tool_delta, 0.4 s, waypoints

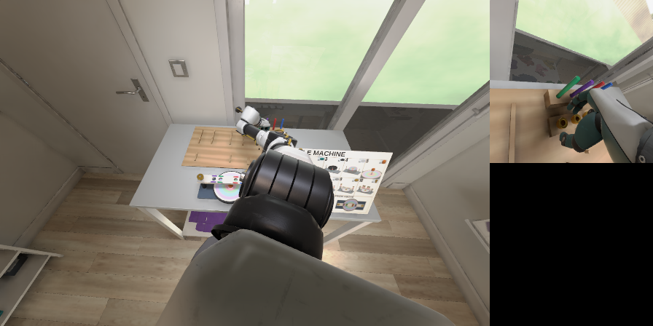R 87 684 732, 0 100 0, 70 0 72, 45, tips 15 17 124, 24 77 126, 6 77 125, -10 40 66, -22 39 60. Base. Head -67 53. Camera 1549, 0 80 60, 100 0 0

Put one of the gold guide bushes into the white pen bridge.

R501499525500500499486t500504500i500497499m500496501r500500500l500501500 B500500500 E500500
